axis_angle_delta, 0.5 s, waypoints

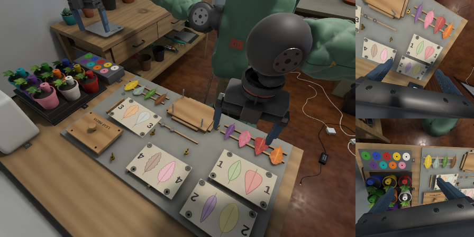R 503 -561 272, 5 10 -99, -7 99 10, 110. L 761 69 246, 0 0 -100, 0 100 0, 110. Camera 1068 40 598, -60 -26 -75, -40 92 0

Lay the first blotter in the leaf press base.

right position: 0.6 -0.4 -2.0; rotation: 0.62 -0.39 0.68 7.2
left position: 0.0 0.0 0.0; rotation: -0.48 -0.87 -0.09 0.1
